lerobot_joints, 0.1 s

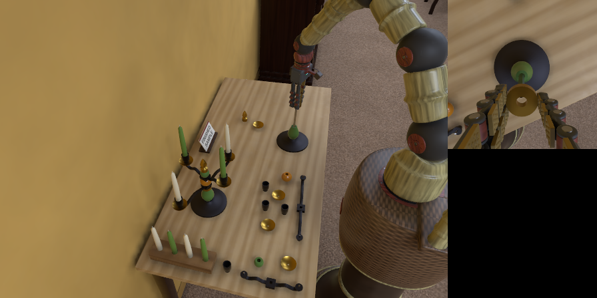R joints 47 34 20 87 0 38 -28, 460 -459 247, 0 0 -100, -33 -94 0, 37. Torso joints 414. Base. Camera 291 799 1177, 28 -66 -70, -94 -35 -5
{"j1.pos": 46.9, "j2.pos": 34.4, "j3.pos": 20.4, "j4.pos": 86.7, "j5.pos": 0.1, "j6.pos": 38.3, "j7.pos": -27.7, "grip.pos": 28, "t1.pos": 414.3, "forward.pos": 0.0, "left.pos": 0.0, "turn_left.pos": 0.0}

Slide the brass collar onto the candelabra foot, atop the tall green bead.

{"j1.pos": 46.9, "j2.pos": 34.8, "j3.pos": 20.6, "j4.pos": 86.6, "j5.pos": -0.1, "j6.pos": 37.8, "j7.pos": -27.6, "grip.pos": 0, "t1.pos": 414.3, "forward.pos": 0.0, "left.pos": 0.0, "turn_left.pos": 0.0}
